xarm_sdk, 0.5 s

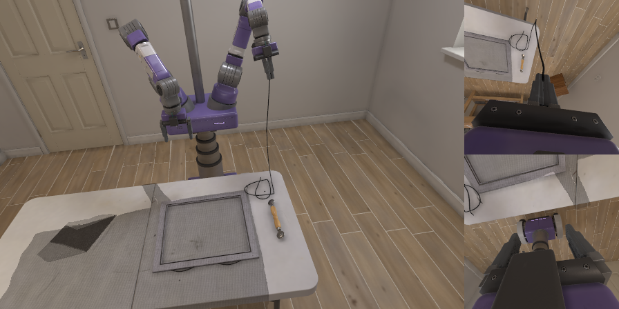R 420 -87 263, 0 0 -100, 0 -100 0, 94. L 355 320 463, 33 16 -93, -10 99 13, 3. Camera 1481 95 904, -81 3 -58, 9 99 -8
right.set_servo_cartesian([420.4, -86.8, 263.2, -180.0, 0.0, 0.0])
right.set_gripper_position(850)
left.set_servo_cartesian([354.7, 320.3, 462.6, 172.1, 20.2, -176.9])
left.set_gripper_position(27)

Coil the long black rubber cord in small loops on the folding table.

right.set_servo_cartesian([420.6, -87.1, 263.0, -179.9, 0.0, 0.0])
left.set_servo_cartesian([412.6, 265.9, 419.3, 187.0, 16.4, -143.1])
left.set_gripper_position(0)
